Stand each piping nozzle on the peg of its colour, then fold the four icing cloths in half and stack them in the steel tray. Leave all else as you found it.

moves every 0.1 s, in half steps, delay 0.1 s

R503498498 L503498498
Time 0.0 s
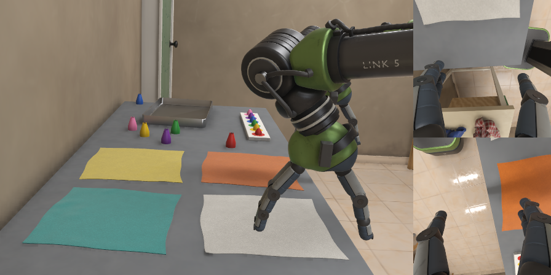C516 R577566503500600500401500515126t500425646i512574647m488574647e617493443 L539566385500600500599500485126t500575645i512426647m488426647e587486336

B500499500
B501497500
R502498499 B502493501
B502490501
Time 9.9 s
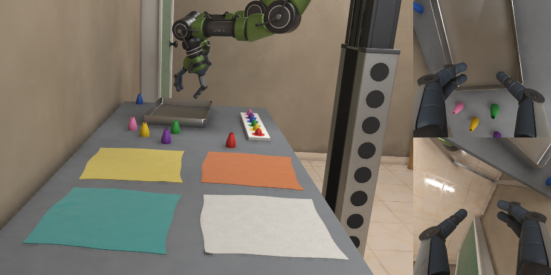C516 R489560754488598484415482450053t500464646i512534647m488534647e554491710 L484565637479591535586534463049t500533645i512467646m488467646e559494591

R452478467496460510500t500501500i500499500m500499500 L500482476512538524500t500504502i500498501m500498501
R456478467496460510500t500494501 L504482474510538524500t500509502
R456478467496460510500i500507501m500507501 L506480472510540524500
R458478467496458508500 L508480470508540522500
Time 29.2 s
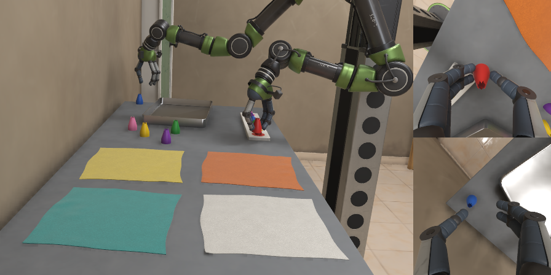C516 R435569711500600499582500443050t500466645i512533646m488533646e534524692 L543578578500600500418500442025t500522645i512480646m488479647e640534561

L521494584
L521500582
L517506568
L513512548
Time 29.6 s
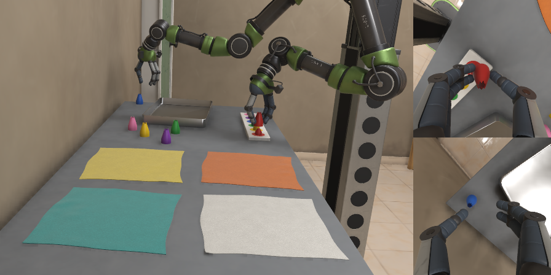C516 R435569711500600499582500443050t500466645i512533646m488533646e534524692 L546577591500600499418499442025t500522645i512480646m488479647e630536550

L510510528
hold
L504502504
hold
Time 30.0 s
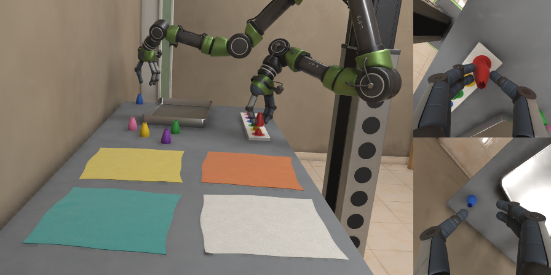C516 R435569711500600499582500443050t500466645i512533646m488533646e535524692 L547579596500600500418500442025t500522645i512480646m488479647e624537548

hold
L502502500
L502506502
L502510502
L502512504
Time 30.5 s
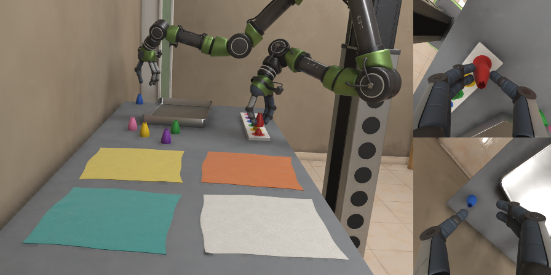C516 R435569711500600499582500443050t500466645i512533646m488533646e535524692 L547580596500600500418500442025t500522645i512480646m488479647e624537548

L504514504
L504514502
L504514502
L502514500
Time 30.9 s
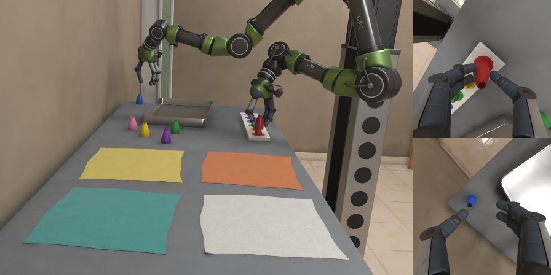C516 R435569711500600499582500443050t500466645i512533646m488533646e535524692 L548582596500600500418500442025t500522645i512480646m488479647e624537548

L502514500
L502516500
L502516500
L502516500
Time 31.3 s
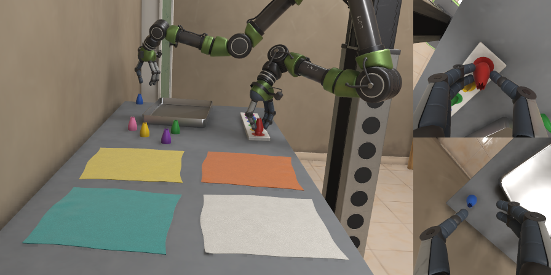C516 R435569711500600499582500443050t500466645i512533646m488533646e535524692 L547584596500600500418500442025t500522645i512480646m488479647e624537547

L502514500
L502512500i500501500
L502498500
hold
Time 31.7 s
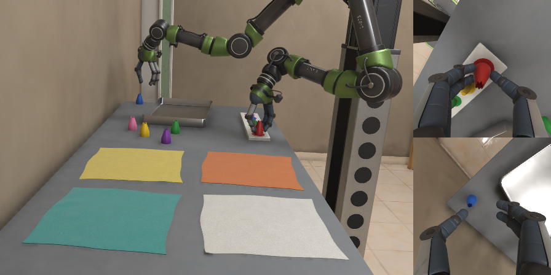C516 R435569711500600499582500443050t500466645i512533646m488533646e535524692 L547586596500600500418500442024t500522645i512481646m488481646e624537547

hold
L502498502
hold
Lm500500499
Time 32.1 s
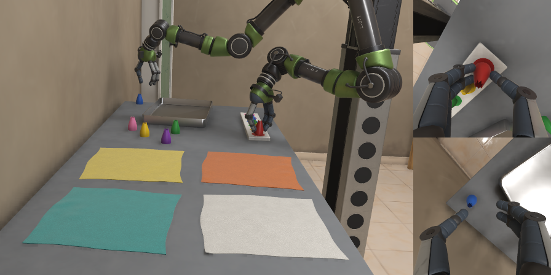C516 R435569711500600499582500443050t500466645i512533646m488533646e535524692 L547586596500600500418500442024t500522645i512480646m488481646e624537547

Lm500500499
L502500500m500500501
L502502500
L502502498m500501500
L502504498
L500506498
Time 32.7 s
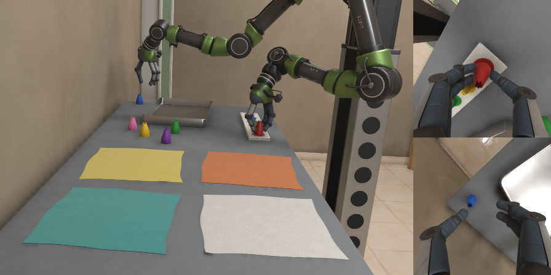C516 R435569711500600499582500443050t500466645i512533646m488533646e535524692 L547586596500600500418500442024t500522645i512480646m488481647e624537547

L500506498
L500504498
hold
hold
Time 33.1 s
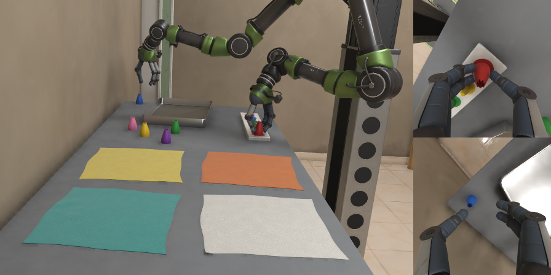C516 R435569711500600499582500443050t500466645i512533646m488533646e535524692 L547587596500600500418500442024t500522645i512480646m488481646e625537548

Lt500498499i500501500
Lt500499500i500501500
Lt500501500i500499500m500499500
Lt500503500i500497500m500497500
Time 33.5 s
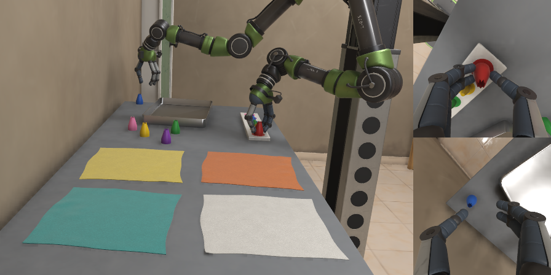C516 R435569711500600499582500443050t500466645i512533646m488533646e535524692 L547587596500600500418500442024t500522645i512480646m488481646e625537548

Lt500504500i500496500m500496500
Lt500506500i500494500m500493500
Lt500506500i500492500m500492500
Lt500505500
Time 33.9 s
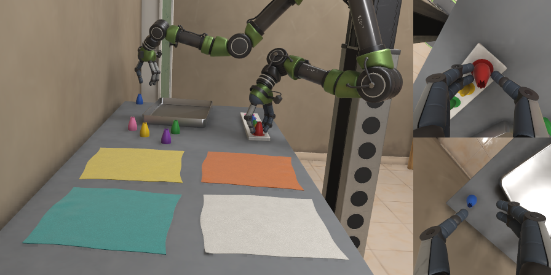C516 R435569711500600499582500443050t500466645i512533646m488533646e534524692 L547587596500600500418500442032t500526645i512477646m488477646e625537548

Lm500496500
Lm500498500
Lm500499500
Lm500499501
L502496500
L502486500
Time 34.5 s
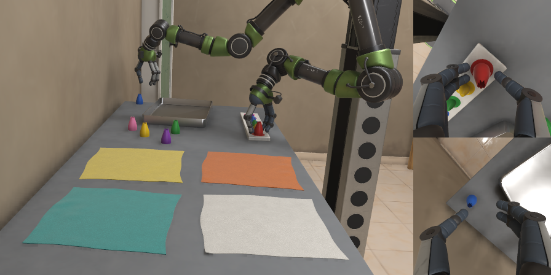C516 R435569711500600499582500443050t500466645i512533646m488533646e535524692 L547587596500600500418500442043t500531645i512470646m488471646e625537548

L502474500
L502460500
L502454500
L502454500
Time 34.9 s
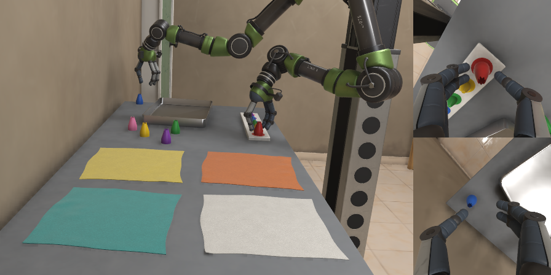C516 R435569711500600499582500443050t500466645i512533646m488533646e535524692 L547584596500600500418500442044t500531645i512470646m488470647e625537548

L502462500
L502474500
hold
hold
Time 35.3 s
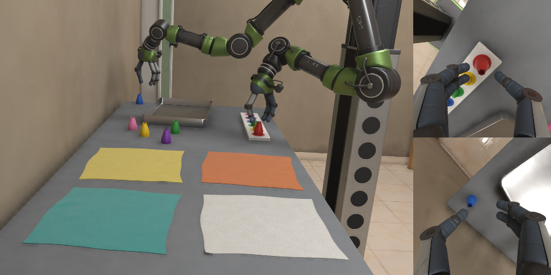C516 R435569711500600499582500443050t500466645i512533646m488533646e535524692 L547577596500600500418500442044t500531645i512470646m488470647e624538548

hold
hold
L494498500
L482498500
L464498501
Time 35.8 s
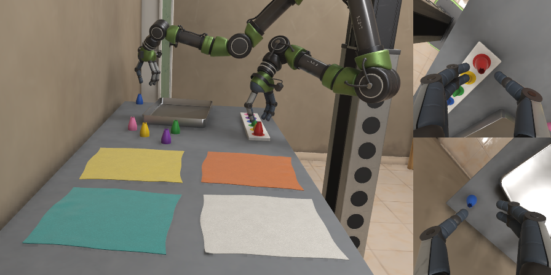C516 R435569711500600499582500443050t500466645i512533646m488533646e535524692 L547577596500600500418500442044t500531645i512470646m488470647e624538549

L446498503502502500500
L426498505
L410496505500504500500
L400494505
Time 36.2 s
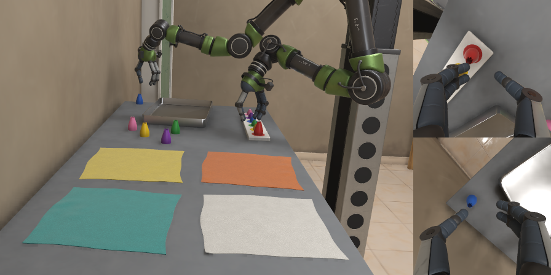C516 R435569711500600499582500443050t500466645i512533646m488533646e535524692 L538576596500600501418501443044t500531645i512470646m488470647e621540556

L394494504500504502500
L392494504500504502500
L390496504500504502500
L390494504500504502500
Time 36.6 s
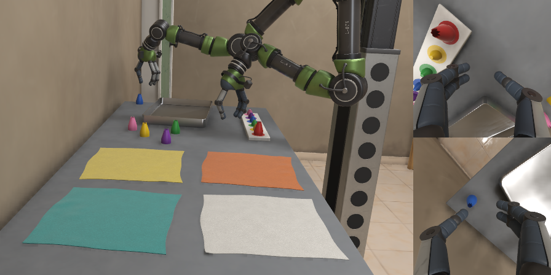C516 R435569711500600499582500443050t500466645i512533646m488533646e535524692 L520576597500600501417501445044t500531645i512470646m488470647e610544567

L390494504500504502500
L390494504500504502500
L390494504500504502500
L390494504500504500500
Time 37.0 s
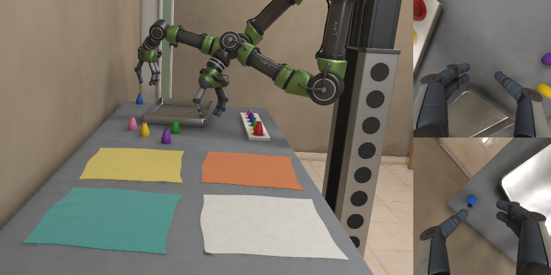C516 R435569711500600499582500443050t500466645i512533646m488533646e535524692 L502575598500600500415501447044t500531645i512470646m488470647e595546575

L390496504500504500500
L394502504500504502500
L402514505
L426530503500502502500
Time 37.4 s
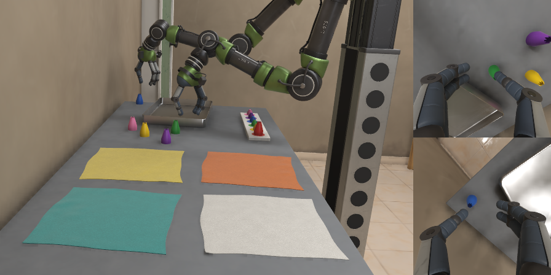C516 R435569711500600499582500443050t500466645i512533646m488533646e535524692 L484575599501600500414501449044t500531645i512470646m488470647e579544580

L450544503
L476546502
L490538500
L498528498
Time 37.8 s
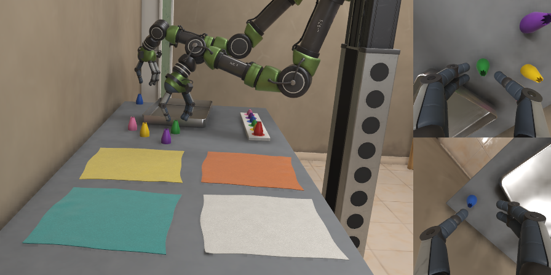C516 R435569711500600499582500443050t500466645i512533646m488533646e535524692 L476582600501600500414501449044t500531645i512470646m488470647e572542582

L500522498
L502526498
L502530500
L502530500
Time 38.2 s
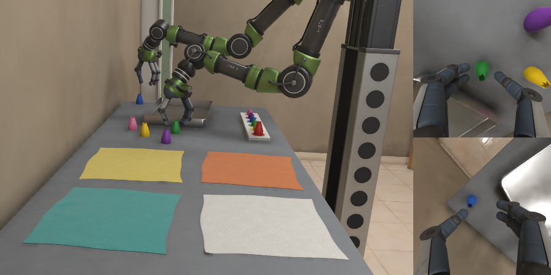C516 R435569711500600499582500443050t500466645i512533646m488533646e535524692 L476586600500600500414500449044t500531645i512470646m488470647e572542582

L502524500
hold
L502506498
hold
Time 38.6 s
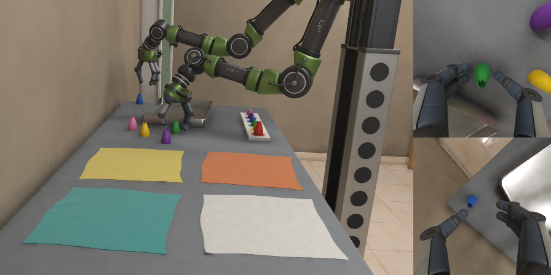C516 R435569711500600499582500443050t500466645i512533646m488533646e535524692 L475590600500600500414500449044t500531645i512470646m488470647e573542582

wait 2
Lt500496500i500503500m500504500
Lt500490500i500510500m500511500
Lt500497499i500502500m500503499
Lt500498500i500501500m500502500
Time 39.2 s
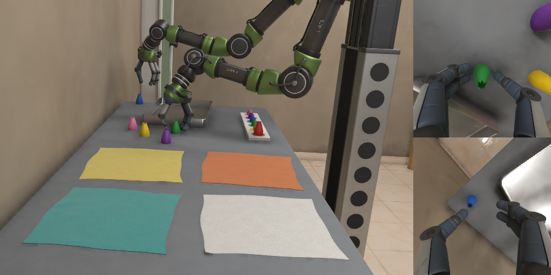C516 R435569711500600499582500443050t500466645i512533646m488533646e535524692 L476590600500600500414500449037t500527645i512473646m488474647e573543582

Lt500496500i500504500m500504500
Lt500497500i500504500m500504500
Lt500496500i500504500m500504500
Lt500499500i500499500m500501500
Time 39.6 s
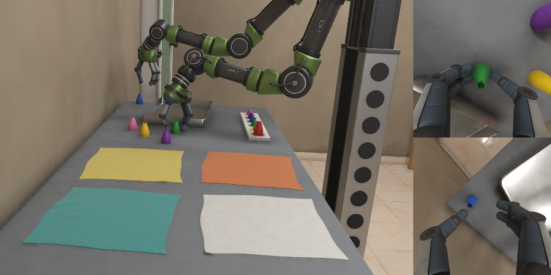C516 R435569711500600499582500443050t500466645i512533646m488533646e535524692 L476590600500600500414500449028t500523645i512477646m488478647e573543582

Lt500498500i500501500m500502500
Lt500498499m500502499
Lt500497499m500503499
hold
Li500501500
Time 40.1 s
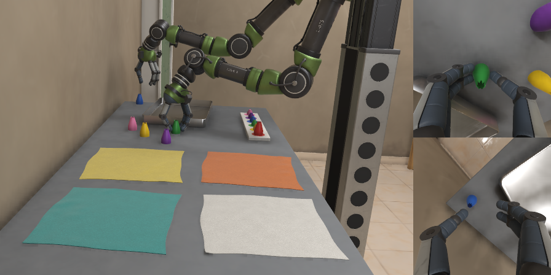C516 R435569711500600499582500443050t500466645i512533646m488533646e535524692 L476590600500600500414500449026t500522645i512479646m488478647e573543582

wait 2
L502494500
L502488500
L502476500
L502466500
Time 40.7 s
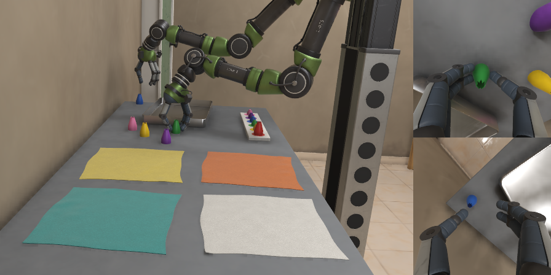C516 R435569711500600499582500443050t500466645i512533646m488533646e535524692 L476590600500600500414500449026t500522645i512479646m488479647e573542582

L502454500
L506444500
L518440504500504500500
L534440510500506500500
